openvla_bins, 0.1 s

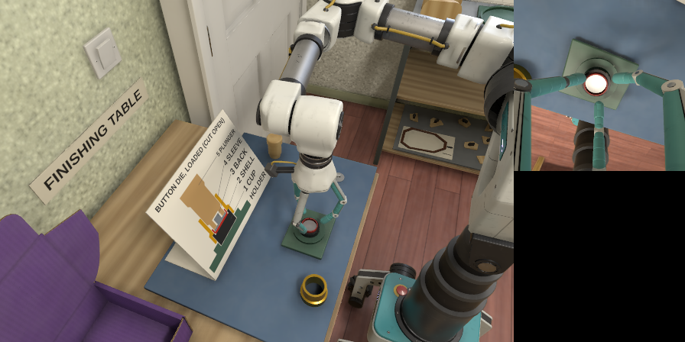R 119 109 834, 6 65 75, 54 -66 53, 44, tips 0 -28 199, 24 14 199, -25 14 199. Camera 772, -6 -65 -76

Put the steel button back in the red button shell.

135 116 135 128 129 130 66 128 128 128 128 128 128 128 128 128
